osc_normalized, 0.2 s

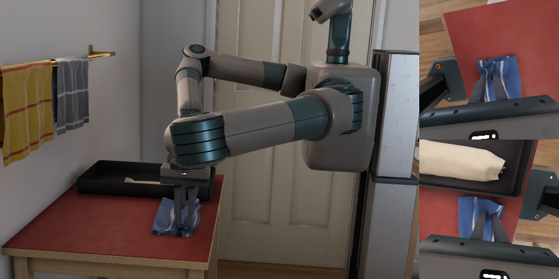R 467 63 15, 0 0 -100, -100 1 0, 21. L 457 213 15, 0 0 -100, 100 0 0, 21. Base. Camera 275 1408 539, 10 -97 -23, -99 -11 3

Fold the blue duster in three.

[0.013, 0.002, 0.000, 0.001, 0.004, -0.003, 0.71, 0.014, 0.004, -0.006, 0.000, 0.000, 0.000, 0.71, 0.000, 0.000, 0.000]
